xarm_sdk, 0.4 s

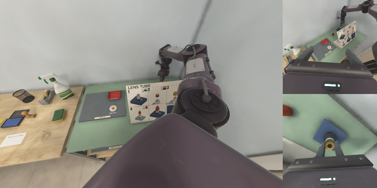R 379 -691 107, 0 0 -100, -6 -100 0, 29. L 488 108 564, 12 -81 -57, -99 -9 -7, 110. Base. Head -50 51. Camera 105 -61 706, 41 -49 -77, -77 -64 0
right.set_servo_cartesian([379.2, -690.8, 106.7, 180.0, 0.1, -3.4])
right.set_gripper_position(224)
left.set_servo_cartesian([487.9, 107.5, 563.7, -172.6, -54.7, -90.7])
left.set_gripper_position(850)
base.move(0.0, 0.0, 0.0)
head.move(-50.1, 50.5)

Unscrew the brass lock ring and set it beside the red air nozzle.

right.set_servo_cartesian([379.2, -690.7, 107.3, 180.1, 0.1, 18.1])
right.set_gripper_position(2)
left.set_servo_cartesian([487.7, 107.7, 563.6, -172.5, -54.8, -90.8])
base.move(0.0, 0.3, 0.0)
